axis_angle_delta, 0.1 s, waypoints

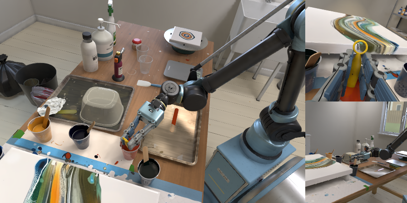R 442 678 118, -40 89 -21, 91 41 1, 19. Camera 99 867 720, 56 -43 -71, -51 -85 11

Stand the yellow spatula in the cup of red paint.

position: 0.0 0.0 0.0; gripper: 3.8
